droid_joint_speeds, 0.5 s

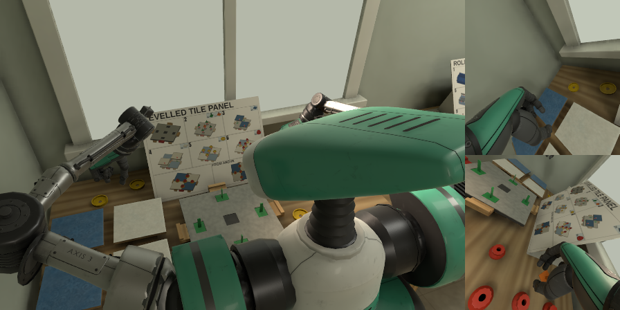R joints 105 38 -118 52 -33 64 101, 623 -246 81, 0 -1 -100, 24 97 0, 26, tips 15 26 125, 23 67 125, 6 67 125, -10 40 66, -21 39 60. L joints 132 61 -116 109 70 -99 104, 507 341 217, 1 1 -100, -47 -88 -1, 15, tips 15 -26 124, 15 -68 125, 6 -44 74, -10 -40 66, -21 -39 59. Torso joints 247. Base. Camera -228 250 798, 76 -25 -60, -32 -95 0

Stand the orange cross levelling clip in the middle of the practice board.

[0.02, -0.12, -0.13, -0.04, -0.05, -0.48, 0.70, 0.73, 0.000, 0.000, 0.000, 0.000, 0.000, 0.000, 0.000, 0.000, 0.000, 0.000, 0.000, 0.000, 0.000, 0.000, 0.000, 0.00, 0.00, 0.00, 0.00, 0.00, 0.00, 0.00, 0.84, 0.000, 0.000, 0.000, 0.000, 0.000, 0.000, 0.000, 0.000, 0.000, 0.000, 0.000, 0.000, 0.000, 0.000, 0.000, 0.000, 0.000, 0.000, 0.000]
